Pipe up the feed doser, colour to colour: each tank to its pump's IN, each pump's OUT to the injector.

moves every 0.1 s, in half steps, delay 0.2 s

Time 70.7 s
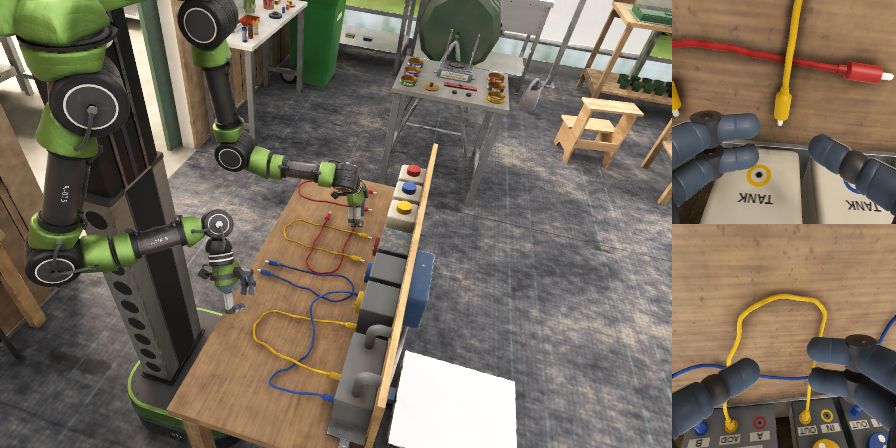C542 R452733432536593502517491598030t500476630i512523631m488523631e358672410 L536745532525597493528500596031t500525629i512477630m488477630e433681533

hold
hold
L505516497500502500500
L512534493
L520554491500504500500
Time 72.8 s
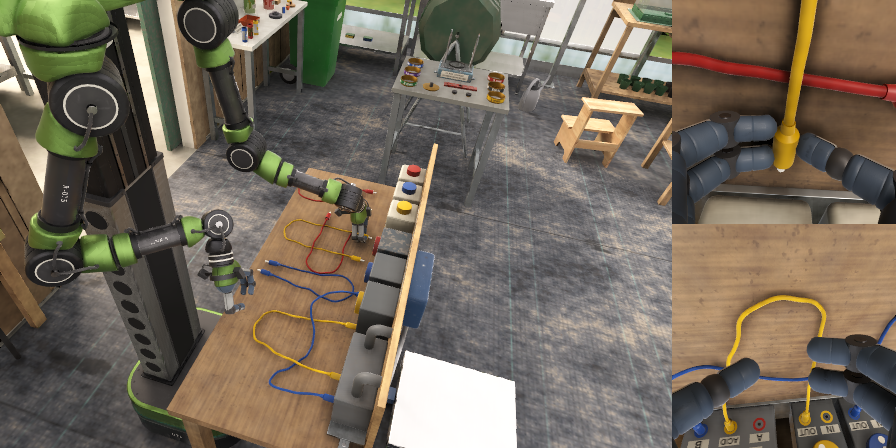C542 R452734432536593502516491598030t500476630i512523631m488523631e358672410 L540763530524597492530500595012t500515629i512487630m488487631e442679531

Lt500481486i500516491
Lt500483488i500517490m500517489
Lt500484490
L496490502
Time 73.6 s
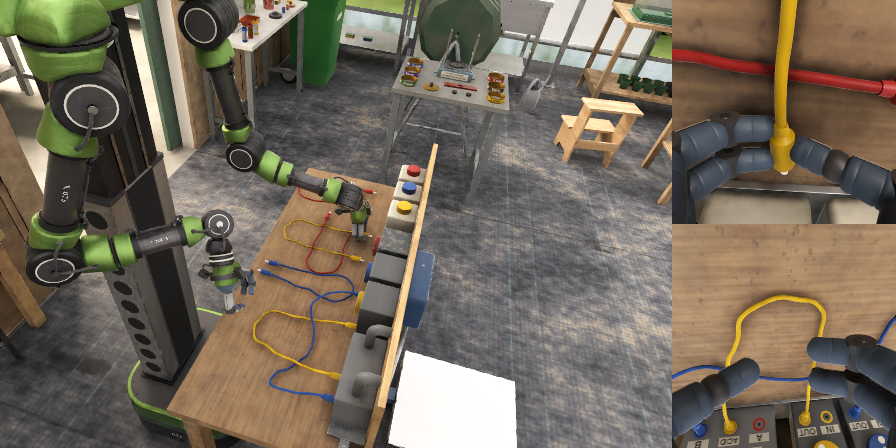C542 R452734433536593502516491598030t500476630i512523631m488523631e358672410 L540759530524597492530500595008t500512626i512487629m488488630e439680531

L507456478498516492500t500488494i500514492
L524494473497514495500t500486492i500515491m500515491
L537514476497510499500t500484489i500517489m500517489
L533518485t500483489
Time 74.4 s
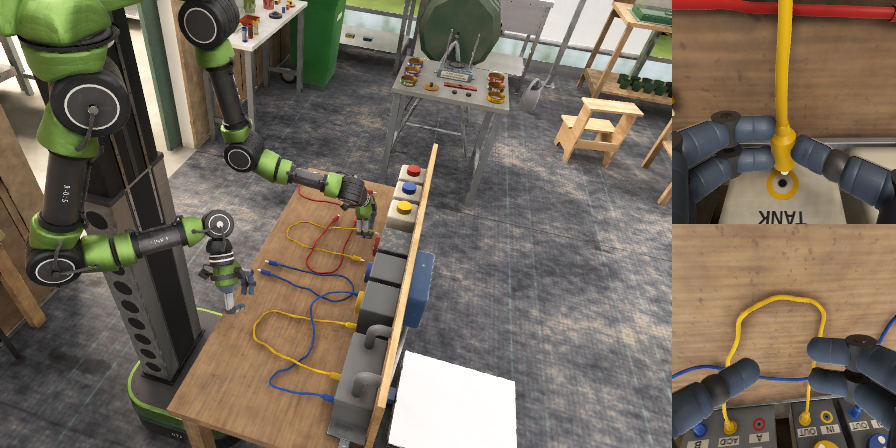C542 R452734432536593502516491598030t500476630i512523631m488523631e358672410 L545753525527596488540500592008t500512626i512487630m488488630e440680531

hold
hold
hold
hold
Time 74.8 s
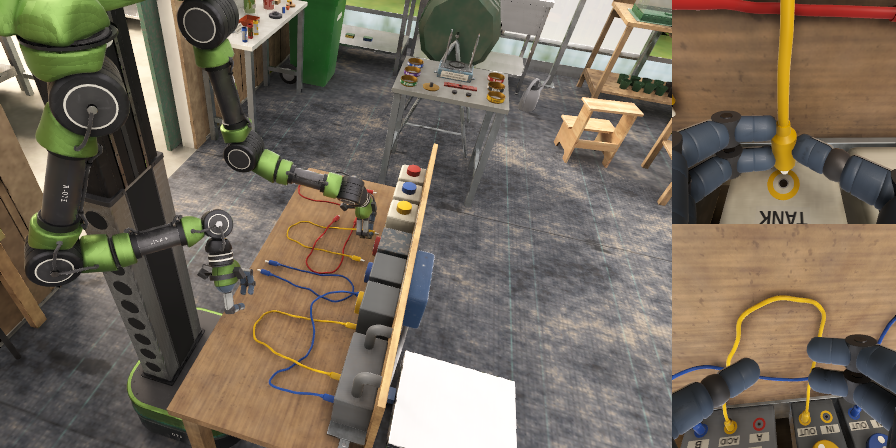C542 R452734433536593502516491598030t500476630i512523631m488523631e358672410 L544753525527595488540500592008t500513628i512488630m488488630e440680531

L500498500
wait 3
L500498500
L504498498500498500500
L507496496
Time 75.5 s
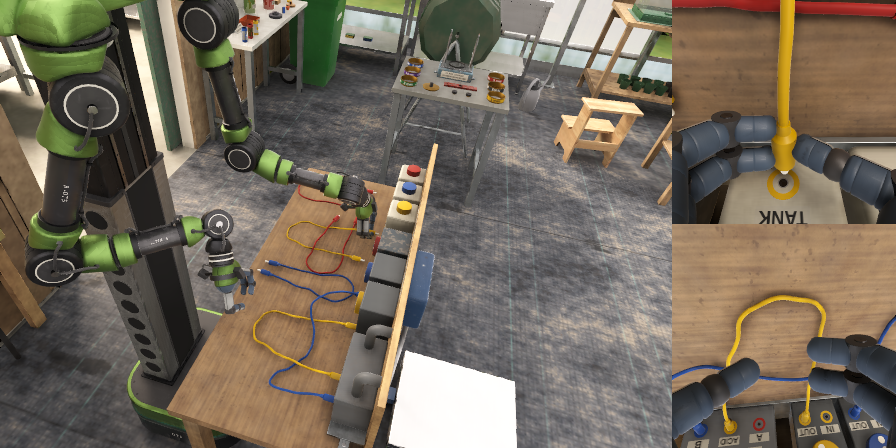C542 R452734432536593502516491598030t500476630i512523631m488523631e358672410 L545753525527595488540500592008t500513628i512488630m488488630e440680531

L509496495500496500500
L509496495
L507496496501498502500
L507498496
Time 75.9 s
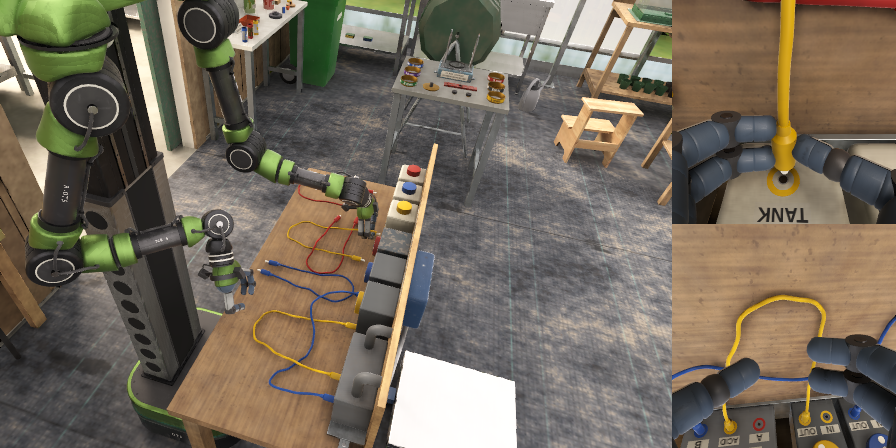C542 R452734433536593502516491598030t500476630i512523631m488523631e358672410 L547753524528595489538500592008t500513628i512488630m488488630e442679531

L509498495
L509498495
L510498497
L510498497
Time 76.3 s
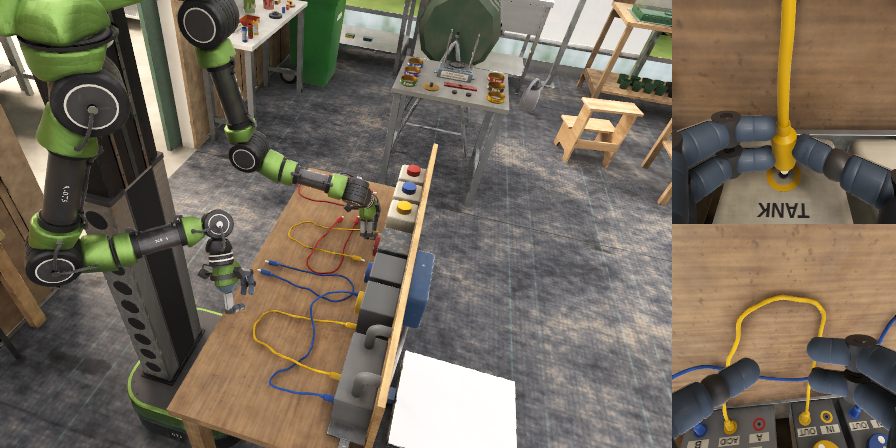C542 R452734433536593502516491598030t500476630i512523631m488523631e358672410 L548753524527596489538500592008t500513628i512488630m488488630e444679530

L510498497
L512498496t500489495i500513491m500513491
L512496496t500487493i500515490m500515490
L516496496t500485491i500516489m500516489
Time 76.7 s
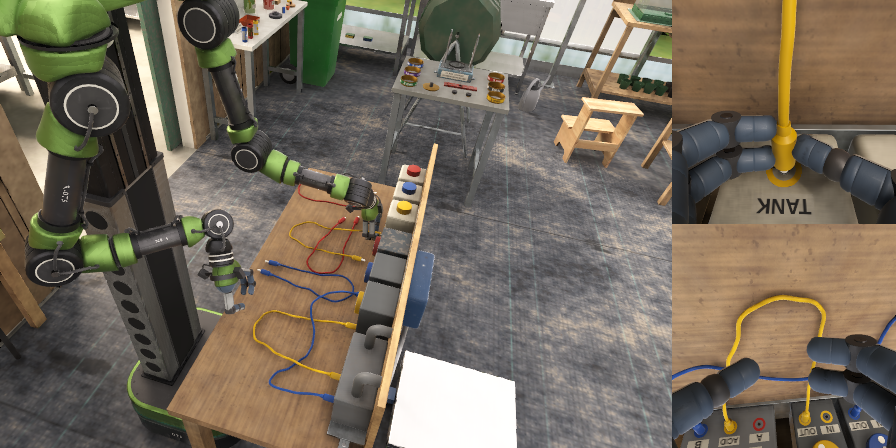C542 R452734432536593502516491598030t500476630i512523631m488523631e358672410 L549753523526596489538500592008t500513628i512488630m488488630e446678530

L518494495t500482489i500517488m500518488
L520494494
L518494495m500518487
L521494493t500483490
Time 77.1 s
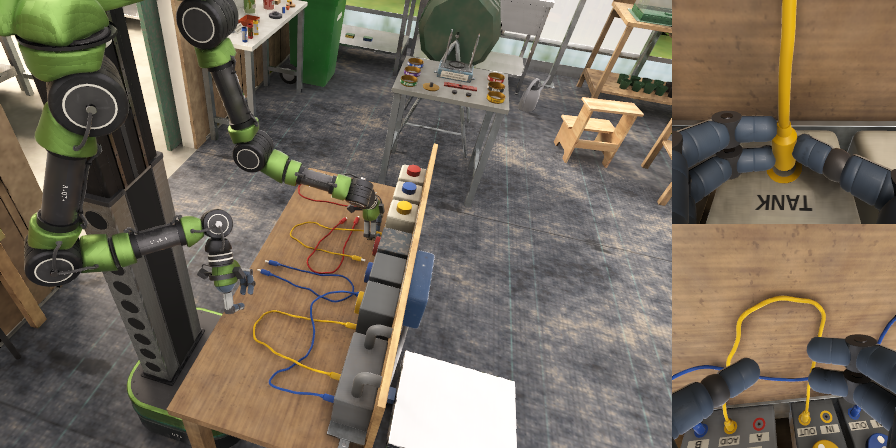C542 R452733433536593502516491598030t500476630i512523631m488523631e358672410 L551753523526596489538500592008t500513628i512488629m488488630e448678529

L524492494
L528492492t500481485i500515492m500517490
L529492491
L531492490
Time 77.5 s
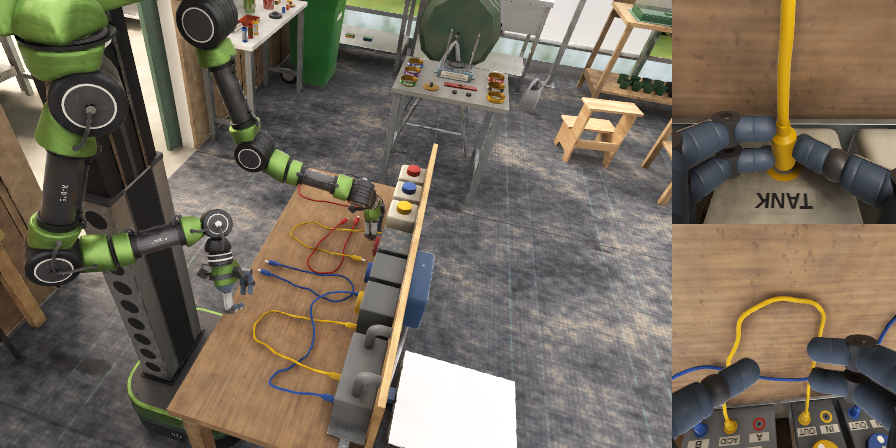C542 R452733433536593502516491598030t500476630i512523631m488523631e358672410 L551753523526596490538500593008t500512627i512488629m488488630e449677529

hold
hold
hold
Lt500483488i500517490m500517489
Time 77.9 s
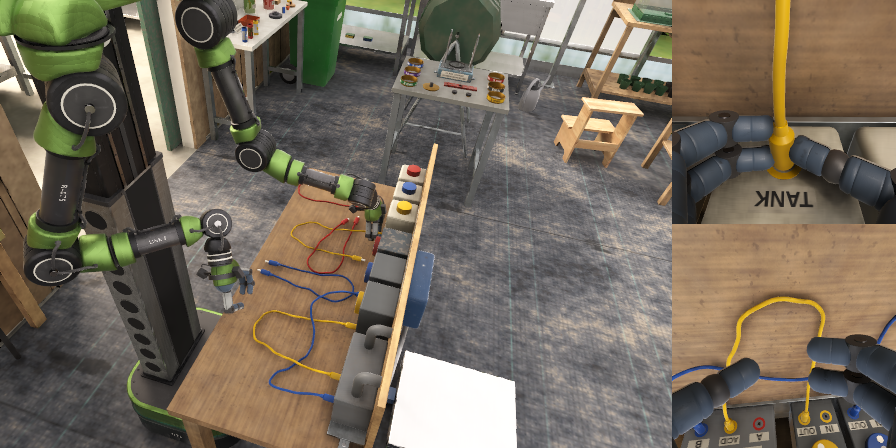C542 R452733433536593502516491598030t500476630i512523631m488523631e358672410 L552753523526596490538500592007t500511625i512486630m488488631e450677529

hold
L520490494
L508492498
L496496500t500487492i500513493m500513492
L496496500t500495498i500505498m500505498
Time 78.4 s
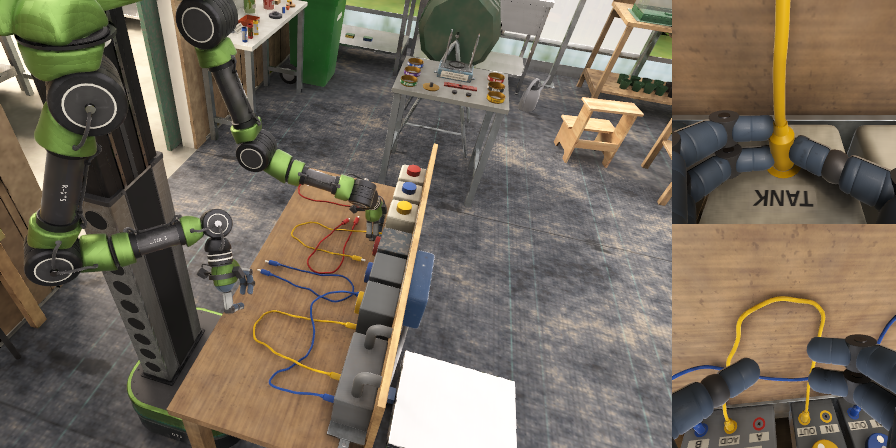C542 R452733433536593502516491598030t500476630i512523631m488523631e358672410 L552753523526596489538500592007t500511625i512486630m488488631e450677529

Lt500501500i500499500m500499500
Lt500502499i500498500m500498500
L499494498t500503499i500497499m500497499
Lt500503500i500496500m500496500
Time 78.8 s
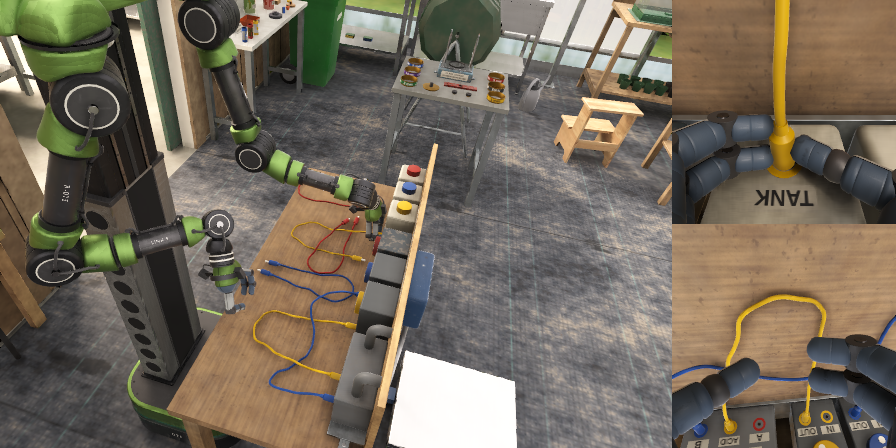C542 R452734432536593502517491598030t500476630i512523631m488523631e358672410 L552753522527596489538500592011t500514626i512485631m488486631e448678529

L496492502t500509502i500492500m500491500
L479478507t500508503i500494500m500493500
L457458514501498497500i500496500
L423438521504498491500
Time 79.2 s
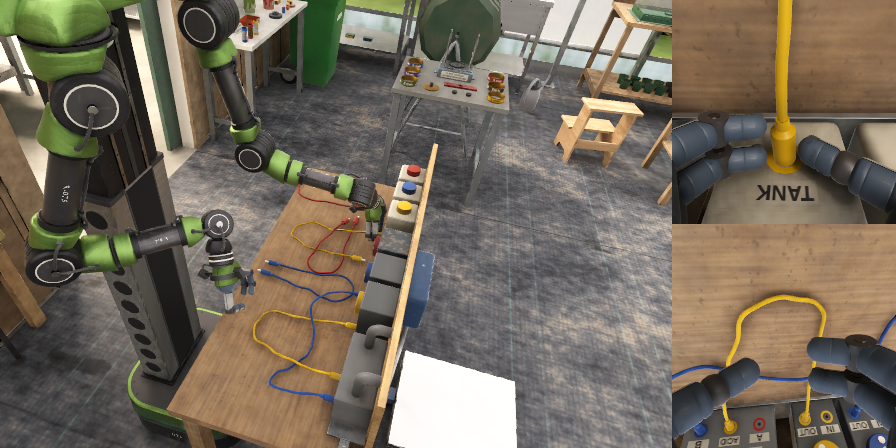C542 R452734432536593502516491598030t500476630i512523631m488523631e358672410 L551751523527596489538500592026t500521627i512478630m488479631e447678529

L396426526508498485500t500501501
L371424530512498480500t500501501
L360430531513498477500
L355438534510498485500
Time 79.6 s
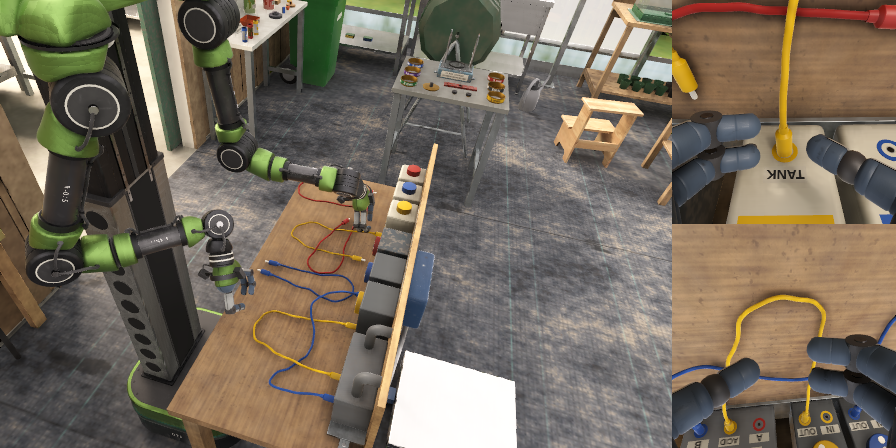C542 R452734433536593502516491598030t500476630i512523631m488523631e358672410 L537740526534594493537494593030t500524629i512477630m488477631e427681533

L354444532508498494500
L354446532505498502500
L352450533506498506500
L354452532506498506500
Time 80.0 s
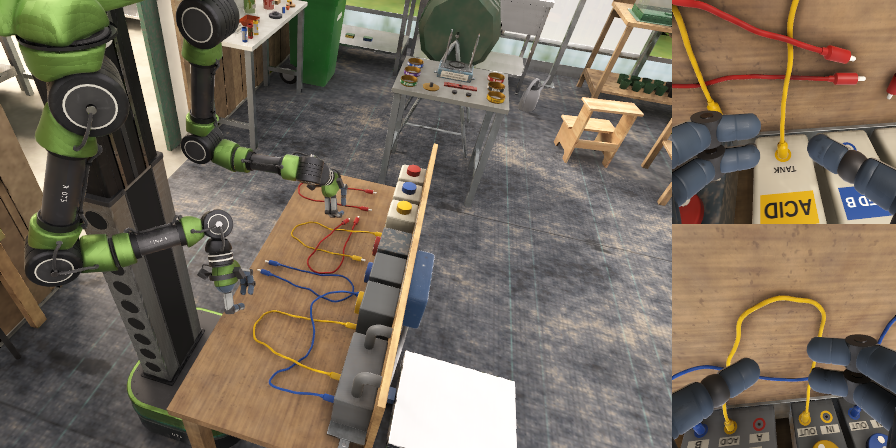C542 R452733433536593502516491598030t500476630i512523631m488523631e358672410 L512730532539592498535487593030t500524629i512477630m488477631e402678541

R498500501502500499500 L358456531506500506500
L380462526
L409472521503500501500
L446482513
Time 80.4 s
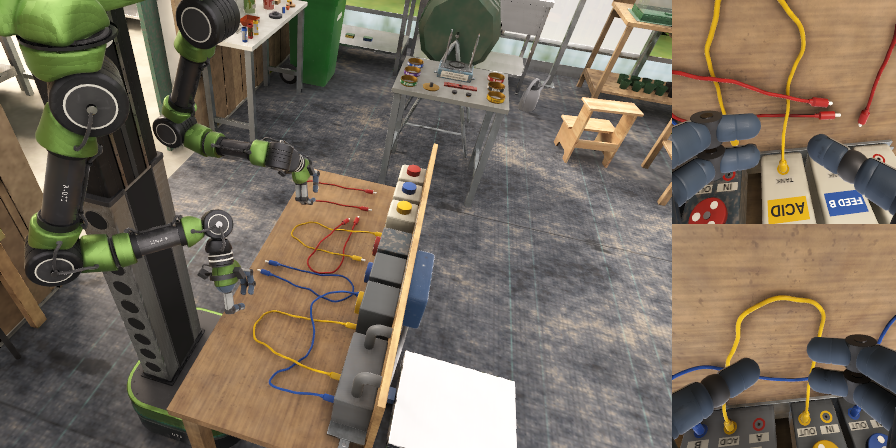C542 R452734433536593503516490598030t500476630i512523631m488523631e358672410 L489723537536593501535485592030t500524629i512477630m488477631e381670550

hold
hold
hold
hold
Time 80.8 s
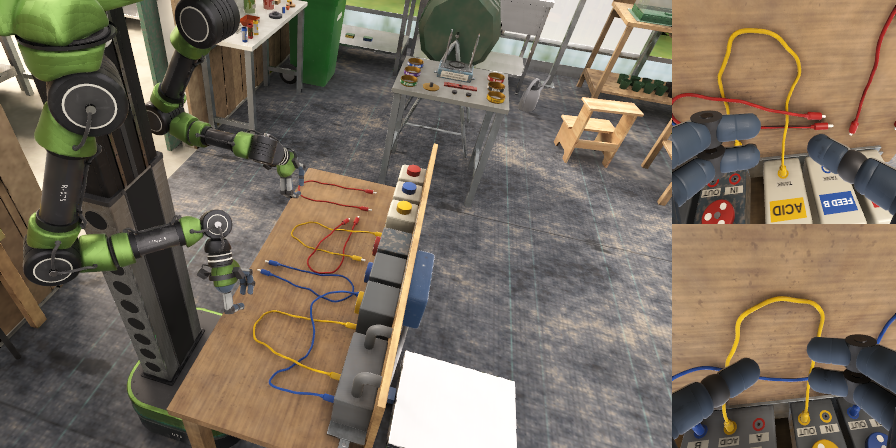C542 R452734433536593503516490598030t500476630i512523631m488523631e358672410 L482720539537593502535484592030t500524629i512477630m488477631e376666554

hold
B500503500
B500512500
B500525500
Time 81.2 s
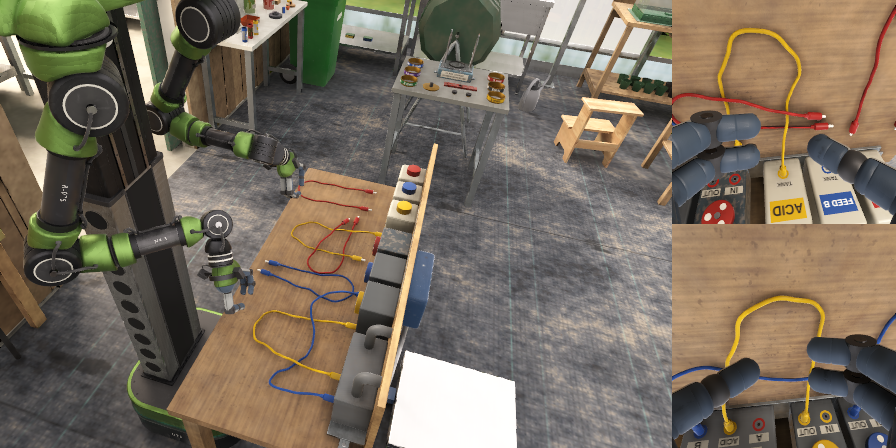C542 R452734433536593503516490598030t500476630i512523631m488523631e358672410 L482720539537593502535484592030t500524629i512477630m488477631e376666554

B500537500
B501547500
B501555501
B500559501
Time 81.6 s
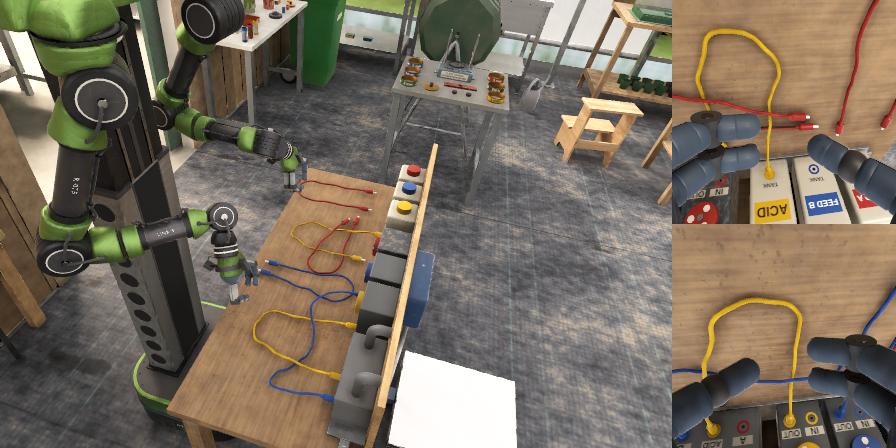C542 R456734446536593504516490598030t500476630i512523631m488523631e363672424 L486720552537593502535484592030t500524629i512477630m488477631e380666567

B500559500
B500557500
B501552500
B500543500
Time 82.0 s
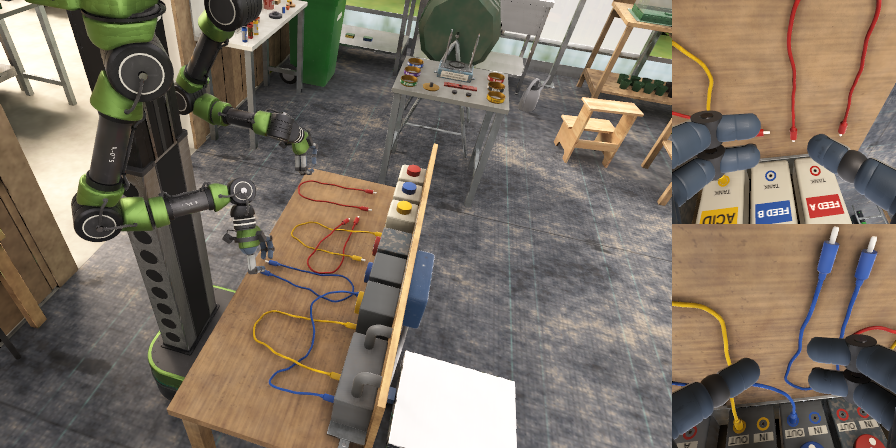C542 R463733472536593503516491598030t500476630i512523631m488523631e369672449 L493721578537593502535485592030t500524629i512477630m488477631e387666593

B500533500
B500521501
B501509500
hold
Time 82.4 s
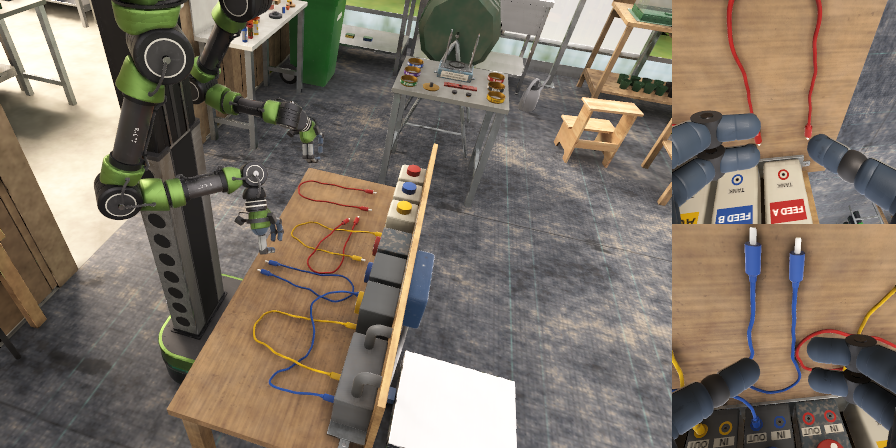C542 R468733488536593503516491598030t500476630i512523631m488523631e373672464 L498721594536593502535485593030t500524629i512477630m488477631e391666607

hold
hold
hold
hold
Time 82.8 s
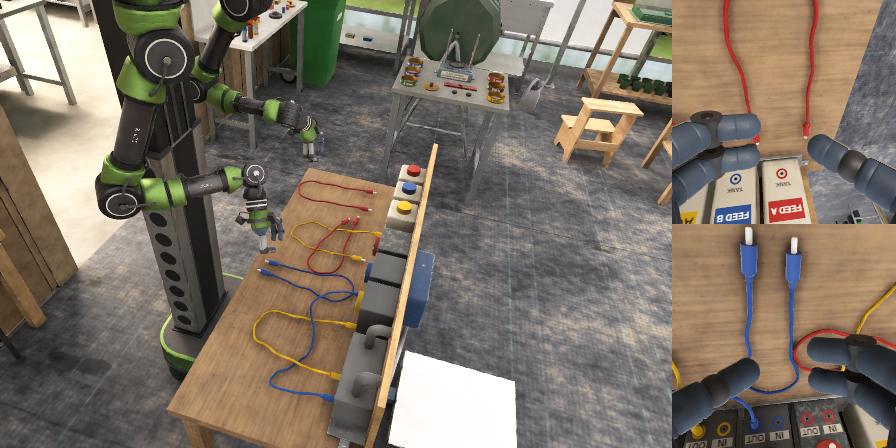C542 R467734486536593503516490598030t500476630i512523631m488523631e373672464 L497720592537593502535484592030t500524629i512477630m488477631e391666607

hold
hold
hold
hold
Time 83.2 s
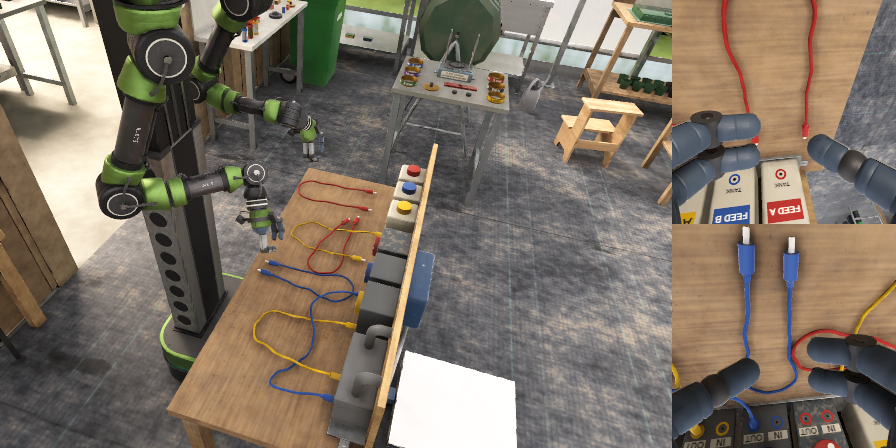C542 R468733487536593503516490598030t500476630i512523631m488523631e374672464 L498721593537593502535484592030t500524629i512477630m488477631e391666607

R518500517498492501500
R542502541496482502500
R571502573496466500500
R593502593495452498500
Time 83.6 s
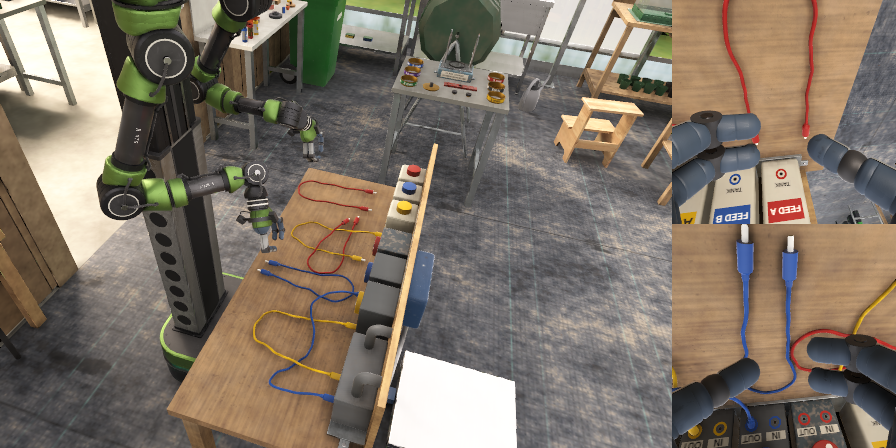C542 R470734489536593504512491599030t500476630i512523631m488523631e377674464 L497720592537593502535484592030t500524629i512477630m488477631e391666607

R604504606490440494500
R608504610488432490500
R609504612484426488500
R609506612485424490500
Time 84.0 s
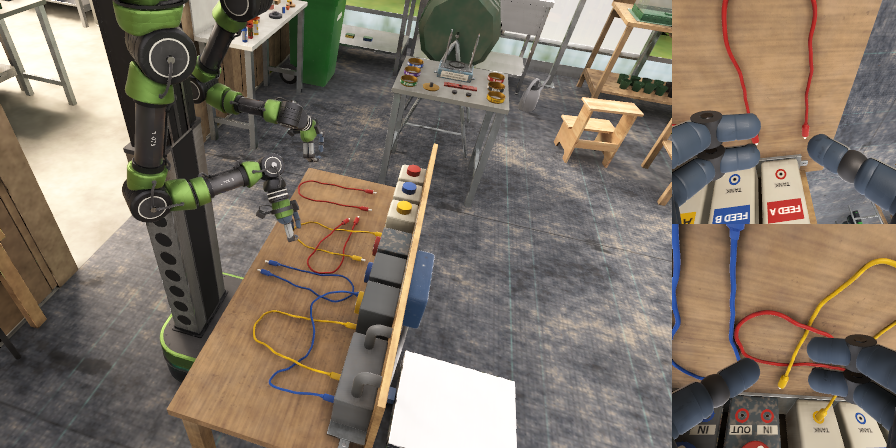C542 R487734506536593510481496598030t500476630i512523631m488523631e391679470 L498721593537593502535484592030t500524629i512477630m488477631e391666607

R609510612485422497500
R609518612485424506500
R609528607490428515500
R604536601493438522500
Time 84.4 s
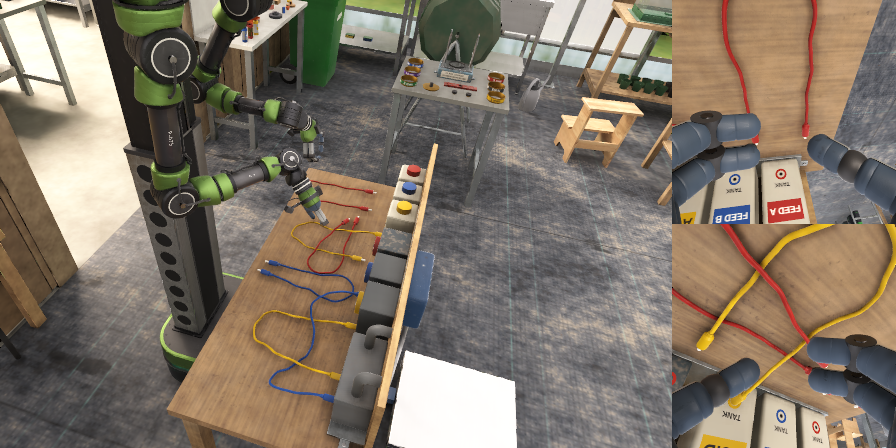C542 R505736525531593517441505580030t500476630i512523631m488523631e407681480 L497720593537593502535484592030t500524629i512477630m488477631e391666607

R586540581496454518500
R564536561499470512500
R534526534
R515512515
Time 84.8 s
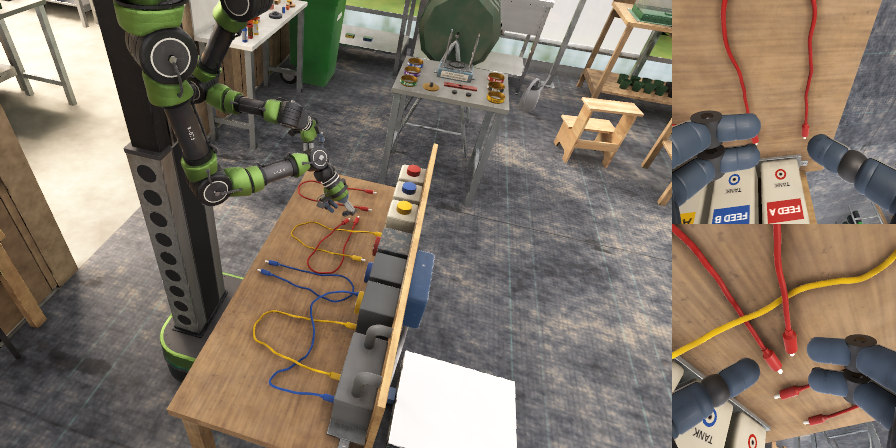C542 R520743540516597520419501559030t500476630i512523631m488523631e425679492 L498721593536593502535484592030t500524629i512477630m488477631e391666607

R502502504502498499500
hold
hold
hold
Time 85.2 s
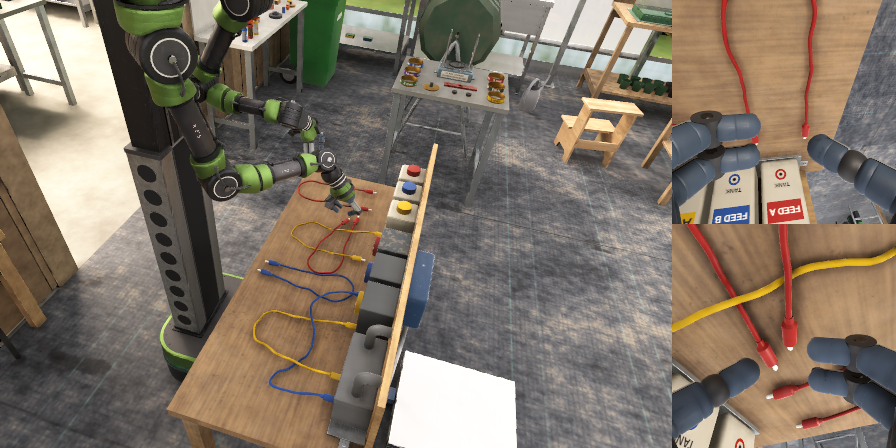C542 R522744542515597521418500557030t500476630i512523631m488523631e428679494 L498721593537593502535484592030t500524629i512477630m488477631e391666607

R503518510492502506500
R506536520485504510500
R509554529481506515500
R507566530480506513500
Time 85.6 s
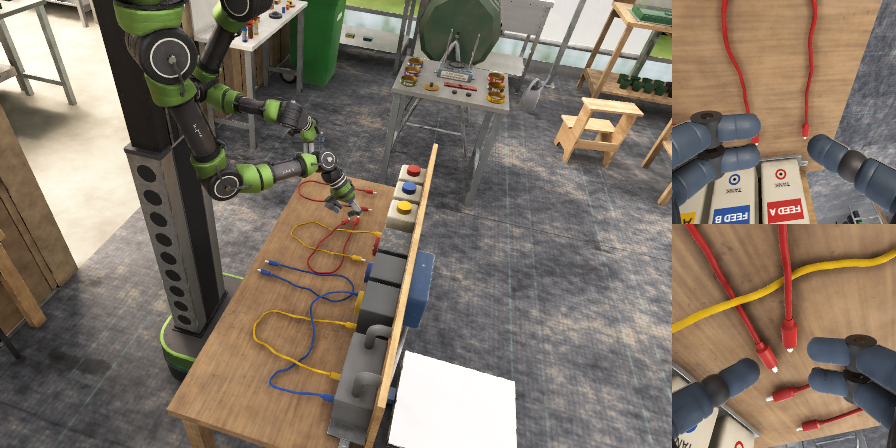C542 R523748544511598517418500558030t500476630i512523631m488523631e431678496 L498721593537593502535484592030t500524629i512477630m488477631e391666607

R504566525485504510500
R500560513
R498546505
R497532499498500501500t500504500i500496500m500495500
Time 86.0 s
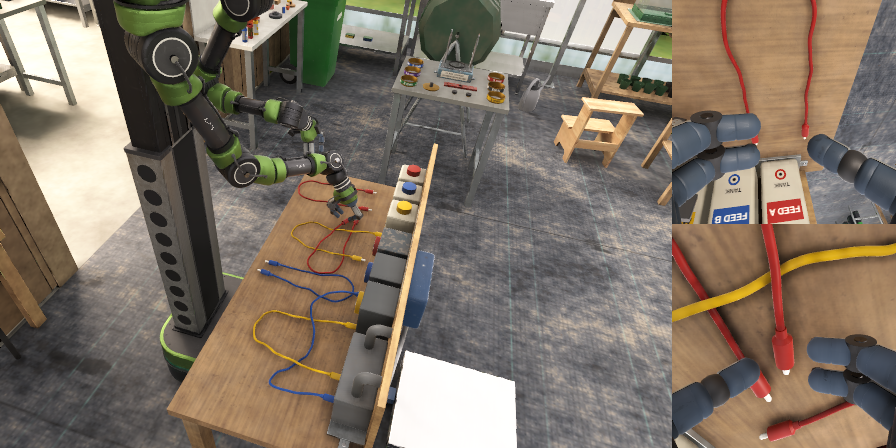C542 R524758548506599508420500559030t500476630i512523631m488523631e441673505 L498721593536593502535484592030t500524629i512477630m488477631e391666607

R499518498t500505500i500495500
R499510498t500505500i500495500m500495500
Rt500505500i500495500m500495500
Rt500505500i500495500m500495500
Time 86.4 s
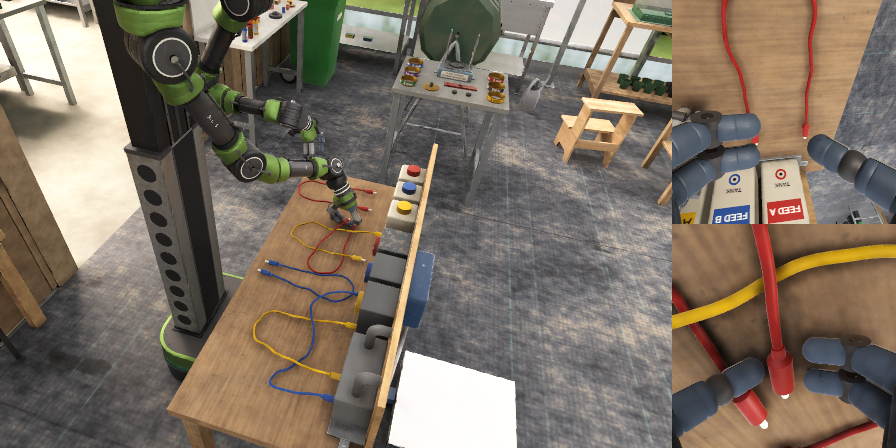C542 R524763548505600507420500559022t500480630i512519631m488518631e443671507 L498721593537593502535484592030t500524629i512477630m488477631e391666607

Rt500505500i500495500m500495500
Rt500505500i500495500m500495500
Rt500501500i500499500m500499500
Rt500509494i500494496m500493496
